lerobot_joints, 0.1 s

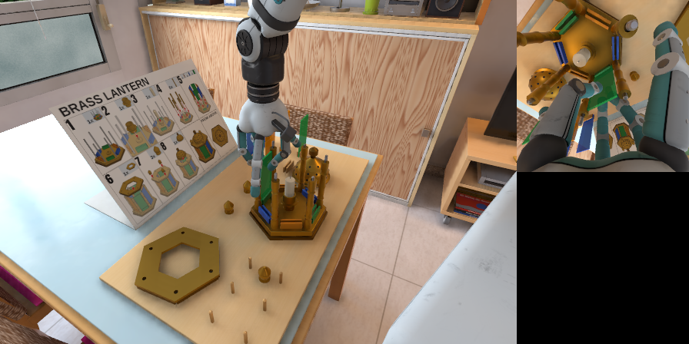R joints 2 31 113 -2 36 -20, 546 -20 136, 0 -3 -100, 94 35 -1, 14, tips 0 -14 147, 100 -32 139, 9 12 147, -9 12 147, -100 -33 140. Torso joints 693. Camera 146 329 488, 63 -52 -58, -64 -77 -1
{"j1.pos": 1.7, "j2.pos": 31.1, "j3.pos": 112.9, "j4.pos": -2.5, "j5.pos": 35.9, "j6.pos": -20.3, "grip.pos": 9, "thumb_x.pos": 0.0, "thumb_y.pos": -14.5, "thumb_z.pos": 146.6, "index_x.pos": 99.6, "index_y.pos": -32.5, "index_z.pos": 139.4, "middle_x.pos": 9.1, "middle_y.pos": 12.1, "middle_z.pos": 146.9, "ring_x.pos": -9.3, "ring_y.pos": 11.8, "ring_z.pos": 147.0, "little_x.pos": -99.9, "little_y.pos": -32.6, "little_z.pos": 139.9, "t1.pos": 693.3}

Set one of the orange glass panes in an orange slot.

{"j1.pos": 1.7, "j2.pos": 30.9, "j3.pos": 112.9, "j4.pos": -2.5, "j5.pos": 36.1, "j6.pos": -20.3, "grip.pos": 10, "thumb_x.pos": 0.0, "thumb_y.pos": -15.3, "thumb_z.pos": 146.8, "index_x.pos": 110.6, "index_y.pos": -35.5, "index_z.pos": 131.4, "middle_x.pos": 9.9, "middle_y.pos": 13.7, "middle_z.pos": 147.2, "ring_x.pos": -10.2, "ring_y.pos": 13.2, "ring_z.pos": 147.2, "little_x.pos": -111.9, "little_y.pos": -36.6, "little_z.pos": 130.0, "t1.pos": 693.3}
